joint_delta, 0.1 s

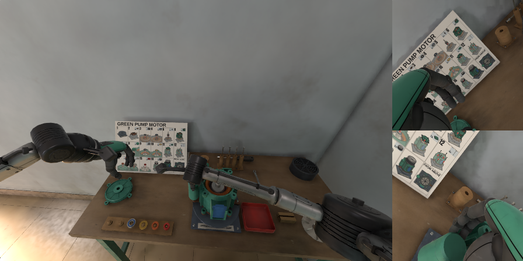R joints 56 16 -79 98 21 -85 75, 455 60 194, 0 0 -100, 100 4 0, 36, tips 15 17 125, 24 68 126, 6 68 125, -10 43 56, -22 42 51. L joints -14 72 15 137 57 -70 34, 388 282 318, 1 -1 -100, -99 14 -1, 36, tips 15 -21 124, 24 -72 125, 6 -72 125, -10 -40 66, -22 -39 60. Torso joints 374. Base. Camera 97 10 691, 82 9 -57, 11 -99 0

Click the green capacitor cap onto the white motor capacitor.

R499502499500498502500501t500499500i500501500m500501500r500500500l500499501 L502502498500500501501501t500500500i499501500m500500500r500500500l500500500 B500500500
